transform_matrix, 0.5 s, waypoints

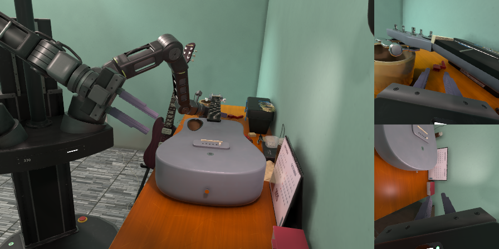R 570 141 1034, 59 64 -49, 17 49 85, 30. L 31 878 781, 5 95 -30, 100 -4 6, 42. Camera 1132 -165 1265, -75 56 -34, 58 81 4
right matrix: -0.789 0.172 0.590 0.570 0.587 0.495 0.641 0.141 -0.182 0.852 -0.491 1.034; gripper: 0.030
left matrix: -0.049 0.997 0.052 0.031 0.303 -0.035 0.952 0.878 0.952 0.062 -0.300 0.781; gripper: 0.042

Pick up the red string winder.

right matrix: -0.789 0.172 0.590 0.570 0.587 0.494 0.641 0.140 -0.181 0.852 -0.491 1.035
left matrix: -0.050 0.997 0.051 0.031 0.304 -0.033 0.952 0.929 0.951 0.063 -0.301 0.767
